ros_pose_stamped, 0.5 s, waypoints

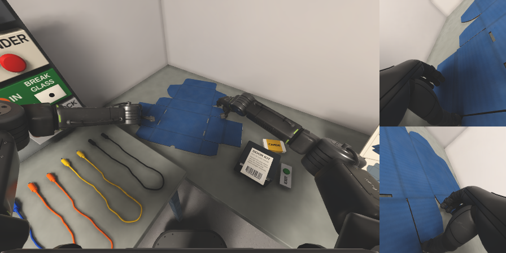R 674 -166 20, 24 -5 -97, 91 36 20, 63, tips 15 1 104, 18 76 105, 3 77 106, -11 77 102, -23 78 90. L 624 245 20, 19 17 -97, -97 -14 -21, 62, tips 12 -2 104, 18 -76 106, 3 -77 105, -10 -77 102, -24 -79 90. Base. Head 0 50. Camera 129 1 543, 64 0 -77, 0 -100 0
right_pose: {position: {x: 0.6740, y: -0.1663, z: 0.0203}, orientation: {x: 0.565, y: 0.816, z: 0.047, w: 0.113}}
right_gripper: {position: 0.0632}
right_thumb: {thumb_x: 0.0152, thumb_y: 0.0006, thumb_z: 0.1044}
right_index: {index_x: 0.0179, index_y: 0.0762, index_z: 0.1055}
right_middle: {middle_x: 0.0032, middle_y: 0.0767, middle_z: 0.1057}
right_ring: {ring_x: -0.0107, ring_y: 0.0768, ring_z: 0.1020}
right_little: {little_x: -0.0232, little_y: 0.0784, little_z: 0.0905}
left_pose: {position: {x: 0.6244, y: 0.2455, z: 0.0201}, orientation: {x: -0.754, y: 0.644, z: -0.017, w: 0.126}}
left_gripper: {position: 0.0618}
left_thumb: {thumb_x: 0.0123, thumb_y: -0.0019, thumb_z: 0.1043}
left_index: {index_x: 0.0176, index_y: -0.0760, index_z: 0.1055}
left_middle: {middle_x: 0.0034, middle_y: -0.0766, middle_z: 0.1052}
left_ring: {ring_x: -0.0104, ring_y: -0.0774, ring_z: 0.1022}
left_little: {little_x: -0.0237, little_y: -0.0787, little_z: 0.0901}
base: {forward: 0.0000, left: 0.0000, turn_left: 0.000}
head: {pan: 0.000, tilt: 0.872}

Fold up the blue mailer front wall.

right_pose: {position: {x: 0.7119, y: -0.2029, z: 0.0181}, orientation: {x: 0.565, y: 0.815, z: 0.051, w: 0.119}}
right_gripper: {position: 0.0591}
right_thumb: {thumb_x: 0.0110, thumb_y: 0.0052, thumb_z: 0.1043}
right_index: {index_x: 0.0178, index_y: 0.0768, index_z: 0.1055}
right_middle: {middle_x: 0.0033, middle_y: 0.0768, middle_z: 0.1057}
right_ring: {ring_x: -0.0106, ring_y: 0.0769, ring_z: 0.1020}
right_little: {little_x: -0.0232, little_y: 0.0785, little_z: 0.0906}
left_pose: {position: {x: 0.5608, y: 0.1844, z: 0.0177}, orientation: {x: -0.754, y: 0.644, z: -0.017, w: 0.124}}
left_gripper: {position: 0.0657}
left_thumb: {thumb_x: 0.0167, thumb_y: 0.0016, thumb_z: 0.1042}
left_middle: {middle_x: 0.0034, middle_y: -0.0768, middle_z: 0.1052}
left_ring: {ring_x: -0.0105, ring_y: -0.0772, ring_z: 0.1022}
